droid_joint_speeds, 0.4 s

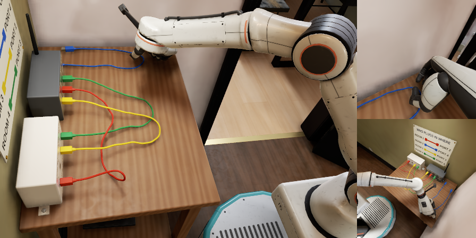R joints 44 41 78 -70 60 122, 508 -642 20, 32 -37 -87, -77 -64 -1, 6, tips 25 47 155, 25 87 157, 9 62 105, -14 57 93, -30 55 85. Torso joints 374. Base. Camera 673 212 717, -25 -60 -76, -96 21 16

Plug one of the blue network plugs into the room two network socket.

[-0.01, 0.07, -0.07, -0.01, 0.09, 0.03, 0.95, 0.000, 0.000, 0.000, 0.000, 0.000, 0.000, 0.000, 0.000, 0.000, 0.000, 0.000, 0.000, 0.000, 0.000, 0.000, 0.000, 0.000, 0.000, 0.000]
